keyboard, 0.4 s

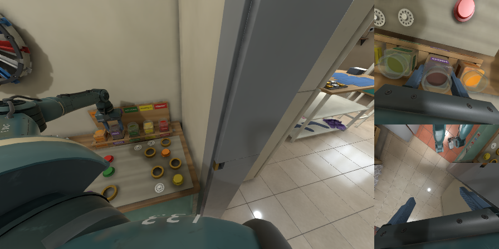R 354 100 86, 0 100 0, -88 0 48, 110. L -409 484 535, 0 100 0, -97 0 -24, 58. Base. Head 29 40. Camera 1391, 0 65 76, 100 0 0

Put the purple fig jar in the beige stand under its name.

L> a1 f10 x10
